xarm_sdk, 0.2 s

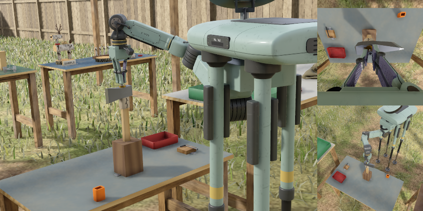R 768 227 432, 0 0 -100, -31 95 0, 10. Base. Camera -1097 818 784, 90 -37 -24, -39 -92 -4
arm.set_servo_cartesian([768.2, 226.5, 431.5, 179.9, 0.1, -162.0])
arm.set_gripper_position(74)
base.move(0.0, 0.0, 0.0)

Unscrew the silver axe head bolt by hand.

arm.set_servo_cartesian([768.1, 227.9, 429.5, 179.9, 0.1, -162.0])
arm.set_gripper_position(0)
base.move(0.0, 0.2, 0.0)
